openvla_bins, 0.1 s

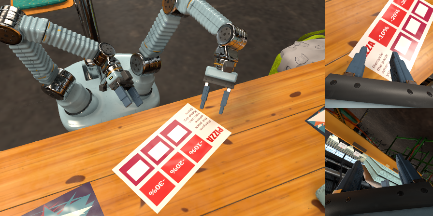R -106 -20 963, 53 82 -21, 41 -3 91, 70. L 157 -1 838, -24 96 16, -94 -27 22, 50. Camera 1490, 0 -63 -78

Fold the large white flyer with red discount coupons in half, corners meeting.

127 130 127 112 117 138 190 129 134 130 131 128 127 135
